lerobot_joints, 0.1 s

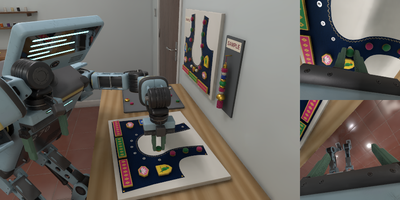R joints 151 51 -76 125 -55 107 -99, 358 -213 219, 0 0 -100, 0 -100 0, 110. L joints 129 11 -82 70 -90 100 -2, 600 46 78, 0 0 -100, 87 50 0, 22. Torso joints 275. Base. Camera 811 -576 590, -33 84 -43, 93 36 -1
{"right_j1.pos": 151.4, "right_j2.pos": 51.4, "right_j3.pos": -75.7, "right_j4.pos": 125.0, "right_j5.pos": -55.2, "right_j6.pos": 107.4, "right_j7.pos": -98.8, "right_grip.pos": 100, "left_j1.pos": 128.7, "left_j2.pos": 11.3, "left_j3.pos": -81.8, "left_j4.pos": 69.6, "left_j5.pos": -89.7, "left_j6.pos": 99.7, "left_j7.pos": -1.7, "left_grip.pos": 20, "t1.pos": 275.1, "forward.pos": 0.0, "left.pos": 0.0, "turn_left.pos": 0.0}

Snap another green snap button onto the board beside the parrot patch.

{"right_j1.pos": 151.4, "right_j2.pos": 51.4, "right_j3.pos": -75.7, "right_j4.pos": 125.0, "right_j5.pos": -55.2, "right_j6.pos": 107.3, "right_j7.pos": -98.8, "right_grip.pos": 100, "left_j1.pos": 128.9, "left_j2.pos": 9.4, "left_j3.pos": -81.9, "left_j4.pos": 66.3, "left_j5.pos": -90.1, "left_j6.pos": 99.3, "left_j7.pos": -3.0, "left_grip.pos": 0, "t1.pos": 275.1, "forward.pos": -0.1, "left.pos": 0.0, "turn_left.pos": 0.0}
